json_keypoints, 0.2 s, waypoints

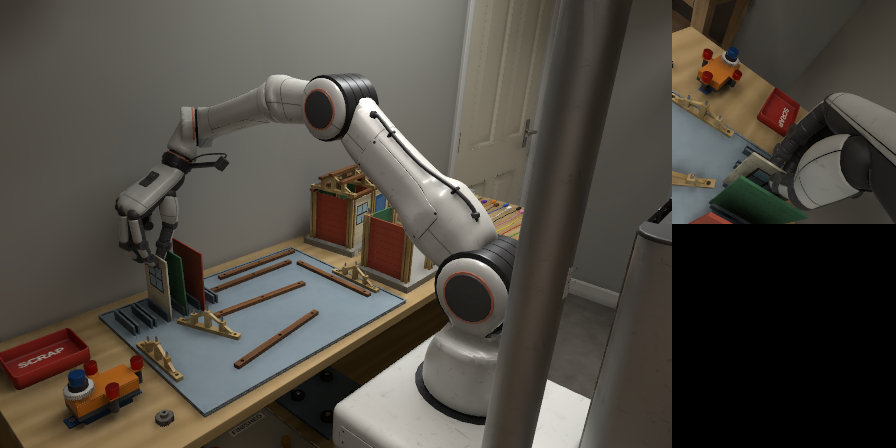R 730 158 146, 0 0 -100, 1 100 0, 0, tips 22 57 176, 34 76 178, 9 76 178, -14 58 84, -30 58 76. Base. Camera -208 623 616, 63 -69 -36, -73 -68 4
{"arm": {"points": [730.1, 158.2, 265.9, 729.7, 147.8, 146.0, 730.0, 167.8, 145.9], "thumb": [21.6, 57.0, 176.3], "index": [33.7, 76.1, 177.6], "middle": [9.3, 76.1, 177.7], "ring": [-14.2, 58.1, 84.0], "little": [-30.4, 58.1, 75.8]}, "base": [0.0, 0.0, 0.000]}

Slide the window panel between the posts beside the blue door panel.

{"arm": {"points": [729.9, 158.0, 266.9, 729.5, 147.6, 147.0, 729.7, 167.6, 146.9], "thumb": [24.6, 83.0, 166.1], "index": [30.8, 63.9, 172.7], "middle": [8.0, 63.4, 171.2], "ring": [-14.2, 58.7, 81.2], "little": [-29.9, 58.7, 73.8]}}
